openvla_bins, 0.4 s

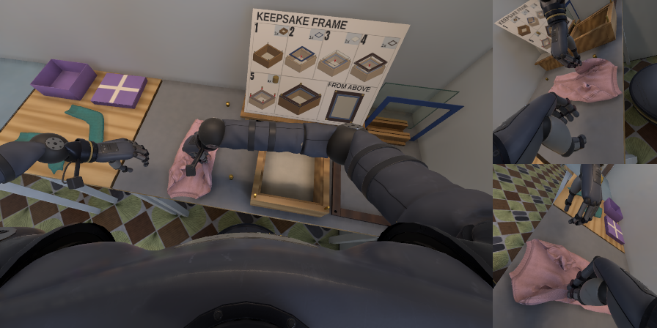R -150 -14 676, 15 42 90, -90 -32 30, 0, tips 14 40 126, 22 49 125, 3 50 126, -12 47 121, -28 49 110. L -367 7 660, 0 41 91, -87 46 -20, 35, tips 15 -22 124, 21 -72 125, 4 -71 125, -13 -72 122, -27 -74 109. Base. Head 0 66. Camera 1468, 0 -41 -91

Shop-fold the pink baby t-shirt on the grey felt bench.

102 133 135 127 139 123 0 128 128 128 128 128 128 128 128 128 128 128 128 128 128 128 126 129 128 128 128 128 93 128 128 128 128 128 128 128 128 128 128 128 128 128 128 128 128 128 128 128 128
